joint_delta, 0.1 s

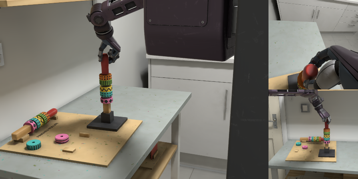R joints 87 52 -109 71 65 -76 154, 568 -424 281, 44 4 -90, -43 -87 -25, 26, tips 11 20 104, 20 58 105, 5 59 105, -9 36 47, -18 35 42. Torso joints 881. Base. Camera -188 607 541, 50 -82 -29, -86 -51 -2

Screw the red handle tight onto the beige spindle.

R499494499491505497508485t505516496i499492498m500492498r500500500l500500500 B500500500
